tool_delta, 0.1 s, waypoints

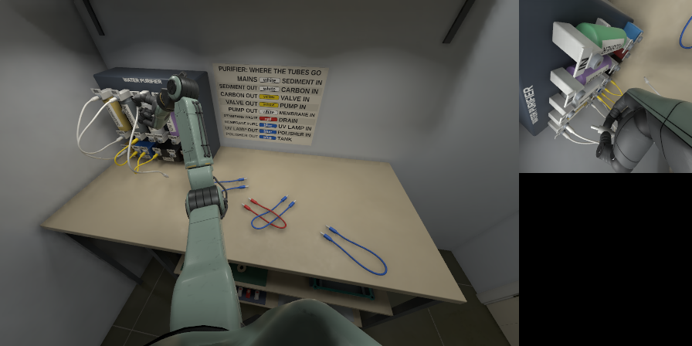R -450 272 644, -97 -12 22, -8 98 18, 0, tips 22 42 128, 25 66 130, 8 55 75, -13 52 67. Base. Head -53 43. Camera 626, 0 68 73, 100 0 0

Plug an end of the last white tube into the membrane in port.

R484527564505515522500t506527483i505476483m500500500r500500500 B500500500 E496500
